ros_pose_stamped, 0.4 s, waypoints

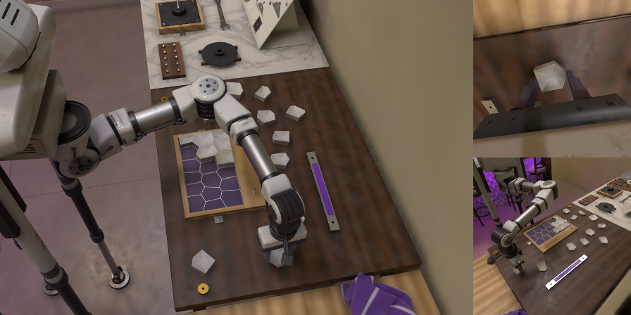R 732 -199 42, 0 1 -100, -98 -20 0, 54. Base. Camera 574 -752 1154, 5 62 -78, 100 -8 0
pose: {position: {x: 0.7315, y: -0.1988, z: 0.0417}, orientation: {x: -0.776, y: 0.631, z: 0.004, w: 0.002}}
gripper: {position: 0.0541}
base: {forward: 0.0000, left: 0.0000, turn_left: 0.000}

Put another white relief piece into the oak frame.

pose: {position: {x: 0.7056, y: -0.1466, z: 0.0817}, orientation: {x: -0.885, y: 0.465, z: 0.006, w: 0.000}}
gripper: {position: 0.0443}
base: {forward: -0.0003, left: 0.0004, turn_left: 0.000}
